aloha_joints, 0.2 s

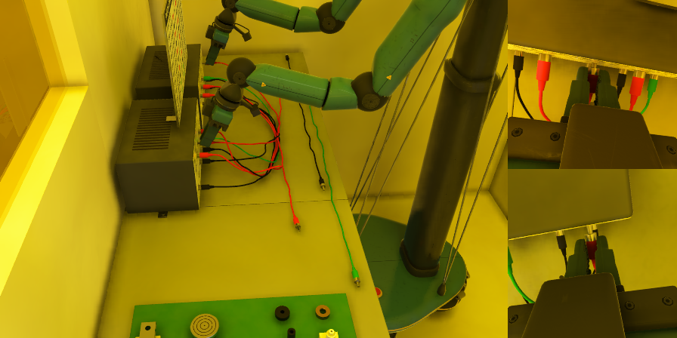R joints 16 22 81 6 -81 -16, 637 -352 124, 39 0 -92, 0 -100 0, 12. L joints -11 19 85 -5 -76 11, 644 130 123, 47 0 -89, 0 -100 0, 12. Torso joints 802. Base. Camera 561 1235 895, -3 -78 -62, -100 6 -2
[-0.184, 0.325, 1.476, -0.087, -1.325, 0.188, 0.13, 0.282, 0.389, 1.407, 0.110, -1.408, -0.276, 0.13, 0.802, 0.000, 0.000, 0.000]

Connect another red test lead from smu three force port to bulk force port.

[-0.182, 0.340, 1.450, -0.087, -1.311, 0.187, 0.07, 0.280, 0.396, 1.390, 0.117, -1.373, -0.277, 0.07, 0.802, 0.000, 0.000, 0.000]
